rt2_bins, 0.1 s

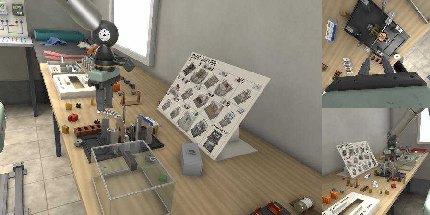R 439 -144 116, 0 -1 -100, -75 -66 0, 35. Base. Camera 229 -834 414, 49 79 -38, 87 -49 10

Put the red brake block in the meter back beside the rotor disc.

0 123 136 125 128 128 152 173 128 128 128
